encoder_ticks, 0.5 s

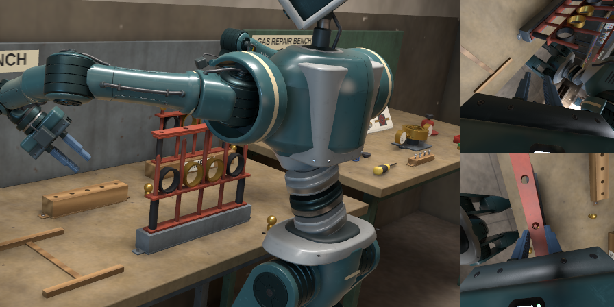R joints 82 27 -70 123 -88 94 4, 327 -17 309, -1 24 -97, 100 1 -1, 30. L joints 100 61 -122 75 -36 99 -34, 387 339 238, -52 -58 -62, -39 -49 78, 26. Torso joints 435. Base. Camera -728 1134 700, 62 -73 -29, -73 -67 12
2983,2357,1255,3445,1052,3114,2094,30,3188,2743,664,2901,1636,3179,1661,26,435,0,0,2048

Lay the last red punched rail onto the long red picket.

2920,2373,1201,3462,964,3069,2078,0,3188,2743,664,2902,1635,3179,1662,26,435,0,0,2048
